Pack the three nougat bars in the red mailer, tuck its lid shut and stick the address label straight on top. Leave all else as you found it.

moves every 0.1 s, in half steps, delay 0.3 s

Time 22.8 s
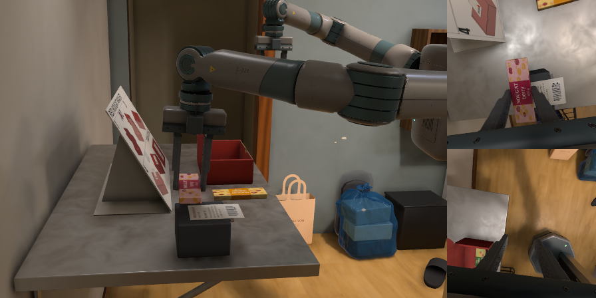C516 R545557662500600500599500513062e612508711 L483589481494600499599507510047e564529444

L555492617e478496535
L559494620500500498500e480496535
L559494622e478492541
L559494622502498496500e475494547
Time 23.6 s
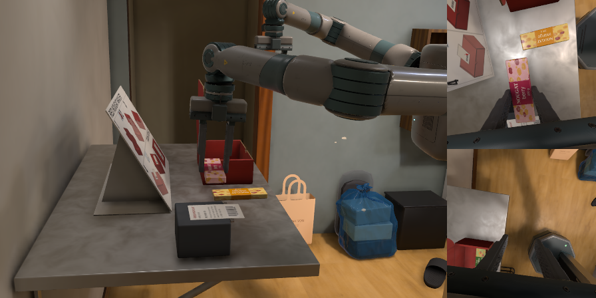C516 R545557662500600500599500513062e612507711 L496588512495600499599505511047e559528452

L551496625500500496500e469496582
L549496625e469492592
L545494627e473490595
L541496627502498498500
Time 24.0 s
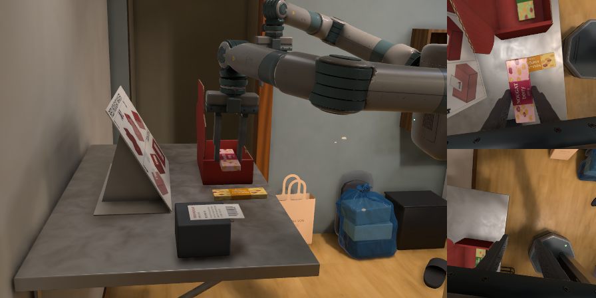C516 R545557662500600500599500513062e612507711 L505588533496600499599504511047e554527462

L535498628
L529498630
L519500631502500498500
L508500633e488500634
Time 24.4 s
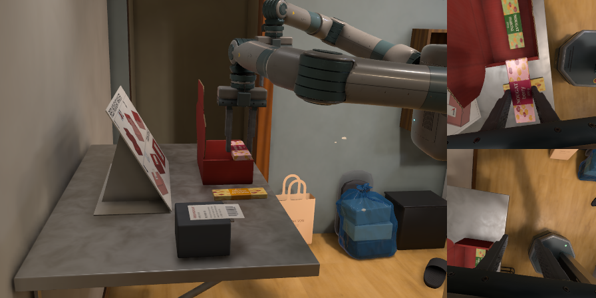C516 R545557662500600500599500513062e612508711 L513588554497600499599503512047e550526477

L493502630500500498500e496502640
L479504623e504502640
L468504602e509506627
L464504576502500500500e512506601
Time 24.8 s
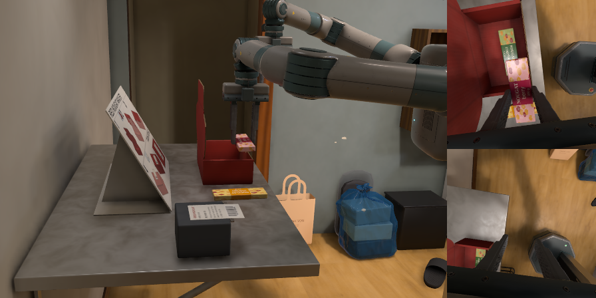C516 R545557662500600500599500513062e612508711 L516588576499600500599501512047e547526497

L472502542
hold
hold
L500496498
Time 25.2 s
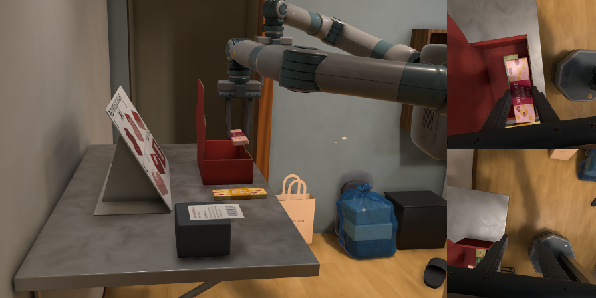C516 R545557662500600500599500513062e612507711 L512589595500600499599500512047e548526518

hold
hold
L494520498
L486546495
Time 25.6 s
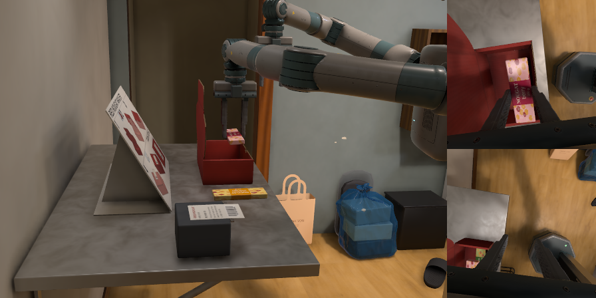C516 R545557662500600500599500513062e612508711 L510589598500600500599500512047e548527522

L484572495
L486582495
L494584498
L498580496
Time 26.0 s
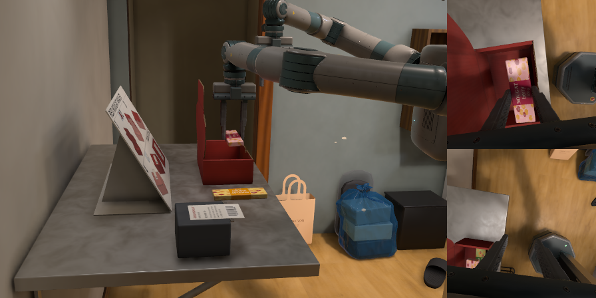C516 R545557662500600500599500513062e612508711 L509592598500600500599500512047e548528522

L502564498
L502546496e502524504
L502524498
hold
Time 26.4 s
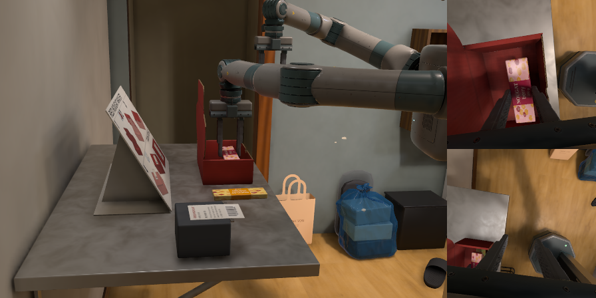C516 R545557662500600500599500513062e612508711 L507605598500600500599500512047e548537523

hold
hold
L502498498500498500515
hold
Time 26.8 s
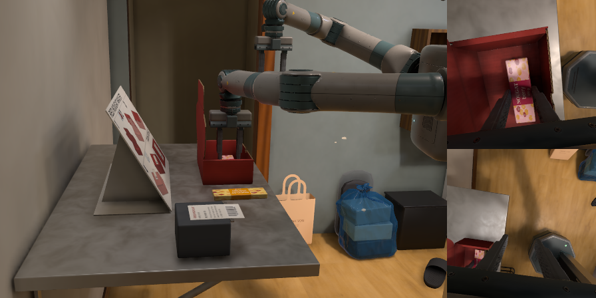C516 R545557662500600500599500513062e612508711 L506612597500600500599500512047e548540523

hold
hold
L502484498
L502460498
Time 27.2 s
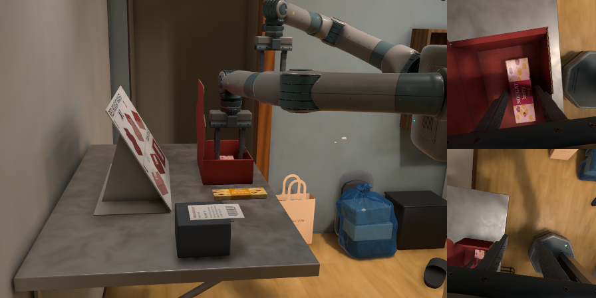C516 R545557662500600500599500513062e612508711 L506612597500600500599500513062e548540523

L504428498
L506402498
L518392493500494500500
L539392484500480500500e499442474
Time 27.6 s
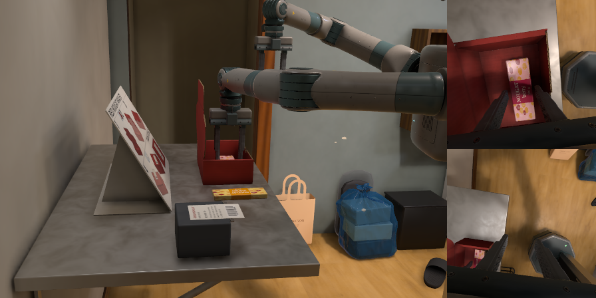C516 R545557662500600500599500513062e612508711 L506611598500600500599500513062e548539523

L554410463500458500500e497446444
L556432431500434500500e493458417
L548460403500418498500e494474393
L531482382500408498500e497490382
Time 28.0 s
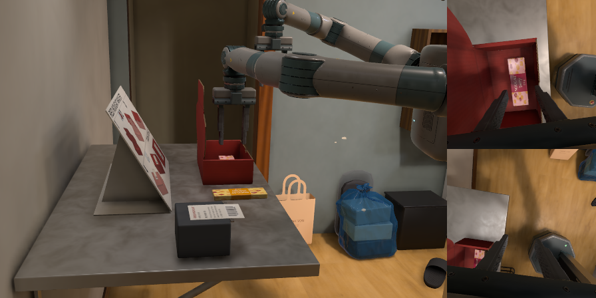C516 R545557662500600500599500513062e612508711 L510592597499600500598501519062e548530521

L515502375500406498500e501502382
L501514372500404498500e507508382
L493526373500404498500e510516388
L489534377500404498500e514520395
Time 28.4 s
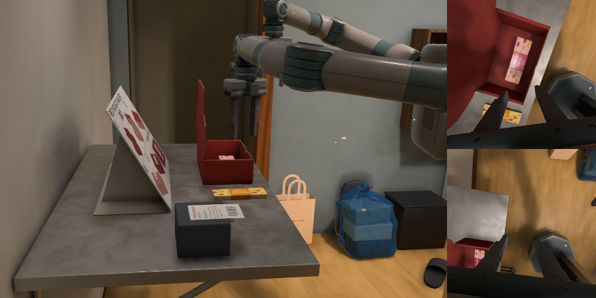C516 R545557662500600500599500513062e612507711 L517585581499600500579501561062e547524504

L487544385500406498500e515524407
L486554393500408500500
L491558409500418500500
L494554430500434500500
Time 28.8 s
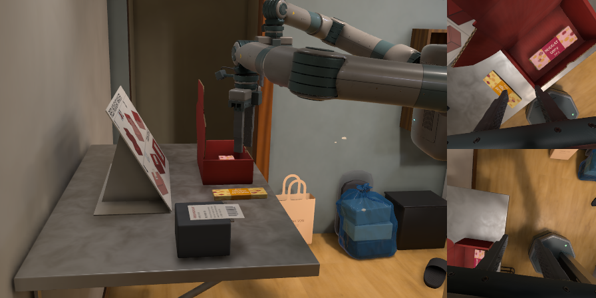C516 R545557662500600500599500513062e612508711 L515590561500600500536500593062e548525484

L499540454500454500500
hold
hold
L502500498
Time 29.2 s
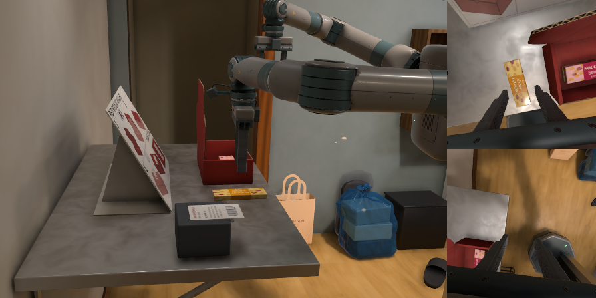C516 R545557662500600500599500513062e612508711 L513599547500600500491500600062e551530471

hold
hold
L502522498500500500500
L502546498
L502566498500498500500
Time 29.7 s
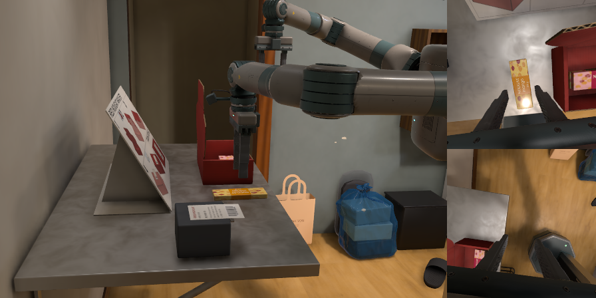C516 R545557662500600500599500513062e612508711 L513601545500600500484500599062e552532468

L502570498e498538506
L502564498e498534508
L504552498e498530508
L502534498e500518502
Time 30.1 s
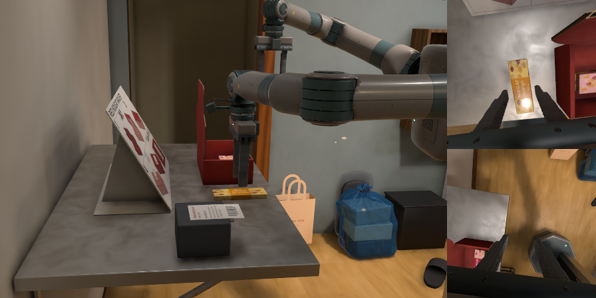C516 R545557662500600500599500513062e612508711 L513609545500600500483500599062e552535469

Le500514502
hold
hold
hold
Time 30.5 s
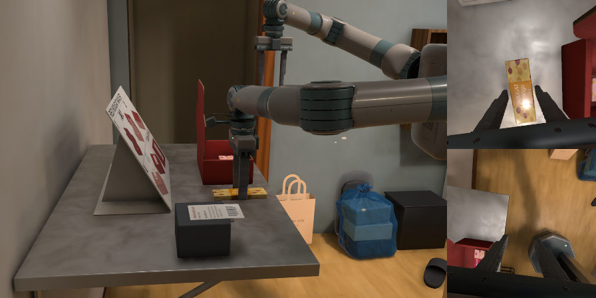C516 R545557662500600500599500513062e612507711 L513617545500600500483500599062e551540469

L502498498
hold
hold
L502498496
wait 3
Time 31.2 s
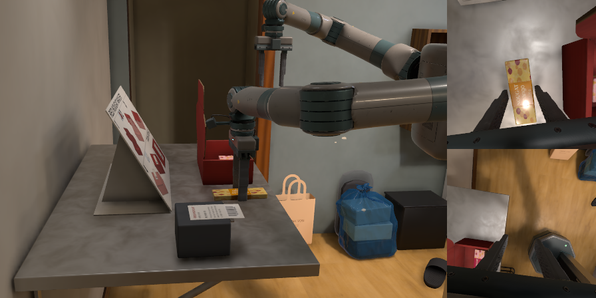C516 R545557662500600500599500513062e612507711 L513618545500600500483500599062e551541469

L502498498500500500497
L502498498500500500496
L502498498500500500497
hold
L502498498500500500497
